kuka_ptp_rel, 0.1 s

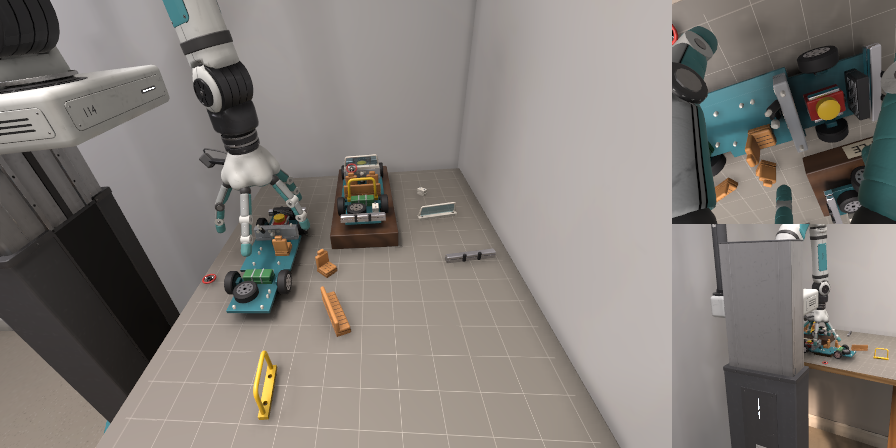R joints 8 36 137 29 8 -50, 390 -25 89, 1 7 -100, 97 23 3, 158, tips 0 -90 146, 112 -37 130, 53 72 147, -53 73 146, -110 -36 132. Torso joints 806. Base. Camera 571 -560 406, -6 84 -55, 99 0 -11

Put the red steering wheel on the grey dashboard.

PTP_REL {A1 0.56, A2 -0.21, A3 -0.24, A4 2.61, A5 0.47, A6 -2.55}
GRIP(152.5)
SET_thumb({thumb_x 0.0, thumb_y 3.7, thumb_z -0.3})
SET_middle({middle_x -2.0, middle_y -3.0, middle_z 0.0})
SET_ring({ring_x 2.0, ring_y -3.0, ring_z 0.0})
